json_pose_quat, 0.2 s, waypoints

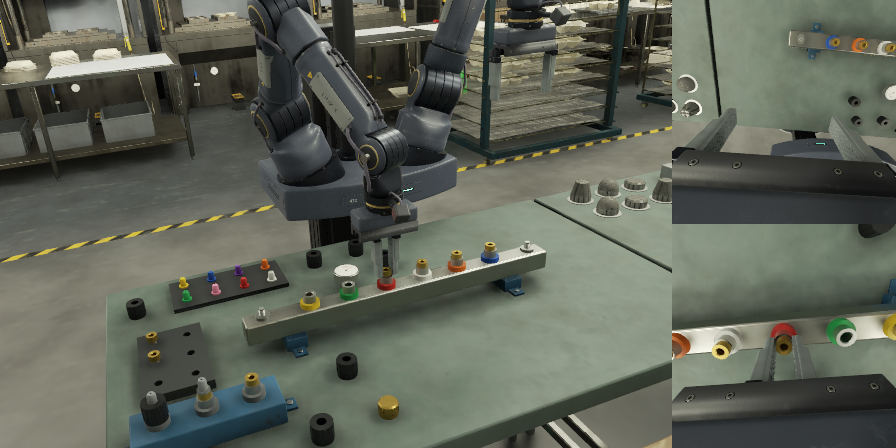R 497 -144 923, 0 0 -100, -1 -100 0, 19. L 395 207 1185, 0 0 -100, 0 -100 0, 110. Base. Camera 1341 -522 1437, -86 29 -41, 35 93 -7
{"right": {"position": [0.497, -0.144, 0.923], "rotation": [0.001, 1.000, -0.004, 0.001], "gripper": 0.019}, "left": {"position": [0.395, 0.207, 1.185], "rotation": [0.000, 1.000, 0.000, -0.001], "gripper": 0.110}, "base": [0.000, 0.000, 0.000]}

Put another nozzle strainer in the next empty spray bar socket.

{"right": {"position": [0.497, -0.144, 0.922], "gripper": 0.033}}
